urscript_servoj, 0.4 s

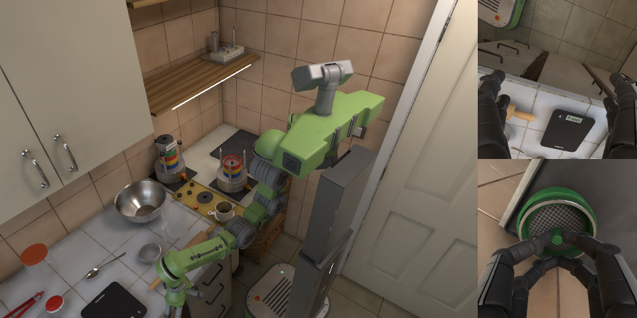R joints 37 -3 49 55 146 107 58, 476 -502 55, 17 -14 -98, 64 77 0, 8, tips 18 -12 145, 18 11 146, -18 5 144, -18 -5 144. L joints 90 -5 68 54 108 161 -45, 78 637 184, 0 0 -100, -45 89 0, 126, tips 18 74 147, 18 -74 147, -18 -74 147, -18 74 147. Torso joints 842. Base. Camera -384 824 1221, 55 -55 -63, -71 -71 0
servoj([0.6539, -0.0521, 0.8477, 0.9667, 2.5418, 1.8659, 1.0164]) # right
rq_move(240) # right
set_thumb([0.018, -0.012, 0.145]) # right
set_index([0.018, 0.011, 0.146]) # right
set_middle([-0.018, 0.005, 0.144]) # right
set_ring([-0.018, -0.005, 0.144]) # right
servoj([1.5772, -0.0864, 1.1900, 0.9443, 1.8886, 2.8135, -0.7870]) # left
rq_move(0) # left
set_thumb([0.018, 0.074, 0.147]) # left
set_index([0.018, -0.074, 0.147]) # left
set_middle([-0.018, -0.074, 0.147]) # left
set_ring([-0.018, 0.074, 0.147]) # left
set_torso([0.842])
set_base([0.000, 0.000, 0.0000])

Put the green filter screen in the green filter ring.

servoj([0.6541, -0.0503, 0.8327, 0.9653, 2.5519, 1.8465, 1.0257]) # right
rq_move(255) # right
set_thumb([0.018, 0.006, 0.136]) # right
set_index([0.018, -0.016, 0.132]) # right
set_middle([-0.018, -0.016, 0.132]) # right
set_ring([-0.018, 0.016, 0.132]) # right
set_base([0.000, 0.000, 0.0001])
